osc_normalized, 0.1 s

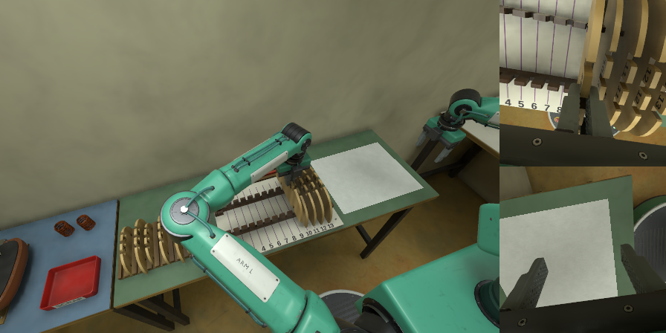R 493 -412 980, 0 0 -100, -100 1 0, 82. L 548 134 974, 0 0 -100, -1 -100 0, 8. Base. Camera 106 392 1646, 63 -17 -76, -31 -95 -5

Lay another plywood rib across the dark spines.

[0.000, 0.000, 0.000, 0.000, 0.000, 0.000, -0.49, 0.008, 0.005, -0.026, 0.000, 0.000, 0.000, 0.88, 0.000, 0.000, 0.000]
